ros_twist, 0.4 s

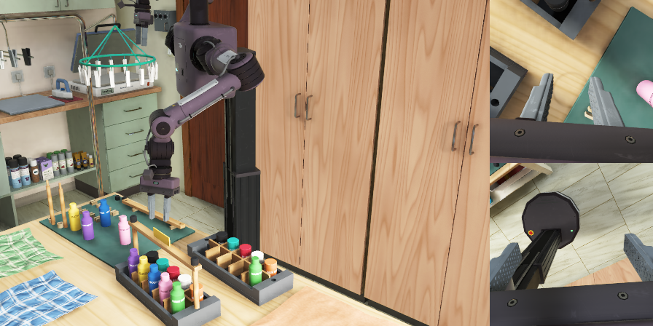R 223 -282 566, 12 6 -99, 2 -100 -6, 110. L 358 522 146, 12 13 -98, 76 -66 0, 38. Base. Camera 636 1920 827, -35 -87 -34, -93 37 0

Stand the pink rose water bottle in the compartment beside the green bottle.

right_twist: {linear: {x: 0.000, y: 0.000, z: 0.000}, angular: {x: 0.00, y: 0.00, z: 0.00}}
right_gripper: {position: 0.110}
left_twist: {linear: {x: 0.131, y: -0.184, z: -0.004}, angular: {x: 0.00, y: 0.00, z: -0.04}}
left_gripper: {position: 0.038}
cmd_vel: {linear: {x: 0.000, y: 0.000}, angular: {z: 0.000}}
